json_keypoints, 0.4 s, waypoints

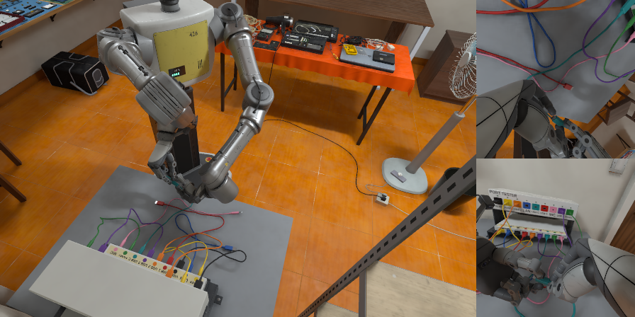R 401 -257 110, 44 4 -90, 28 -96 9, 0, tips 17 41 134, 18 58 135, 7 49 67, -11 47 60. L 421 -245 104, -95 -31 0, -4 10 99, 16, tips 16 -28 122, 17 -74 124, 7 -47 80, -11 -44 71. Base. Camera 998 -435 923, -50 42 -76, 60 80 4
{"right": {"points": [348.7, -261.7, 217.6, 398.2, -247.2, 108.8, 403.7, -266.3, 110.6], "thumb": [17.0, 41.0, 134.2], "index": [17.6, 58.0, 135.4], "middle": [6.8, 48.6, 67.4], "ring": [-10.7, 47.1, 60.1]}, "left": {"points": [535.4, -207.9, 104.0, 420.8, -243.5, 121.7, 422.1, -247.0, 85.4], "thumb": [16.0, -27.9, 122.1], "index": [17.4, -73.8, 123.5], "middle": [7.0, -47.3, 79.5], "ring": [-10.7, -43.5, 70.8]}, "base": [0.0, 0.0, 0.000]}

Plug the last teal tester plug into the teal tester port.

{"right": {"thumb": [18.0, 54.1, 129.2], "index": [19.7, 45.9, 131.0], "middle": [6.8, 48.7, 67.3], "ring": [-10.7, 47.2, 60.2]}, "left": {"points": [563.0, -199.4, 103.8, 448.4, -235.0, 121.6, 449.6, -238.5, 85.2], "thumb": [15.7, -27.3, 122.3], "index": [17.2, -74.3, 123.5], "middle": [7.0, -47.3, 80.5], "ring": [-10.7, -43.7, 70.3]}}
